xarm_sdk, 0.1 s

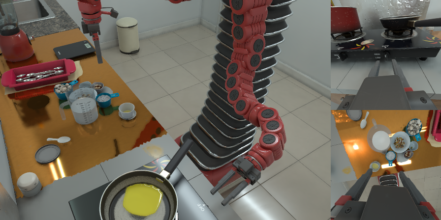R 647 -65 276, 0 0 -100, -27 -96 0, 80. L 543 581 71, 95 10 -31, 10 -99 1, 35. Camera 907 871 799, -39 -65 -66, -85 52 0
right.set_servo_cartesian([647.4, -65.3, 276.3, -179.7, 0.0, -15.9])
right.set_gripper_position(850)
left.set_servo_cartesian([542.5, 581.4, 71.0, 178.7, -71.8, 7.1])
left.set_gripper_position(372)

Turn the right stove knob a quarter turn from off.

right.set_servo_cartesian([647.4, -65.6, 276.3, -179.8, 0.0, -16.0])
left.set_servo_cartesian([542.3, 581.8, 71.2, 178.4, -72.0, 7.5])
left.set_gripper_position(356)
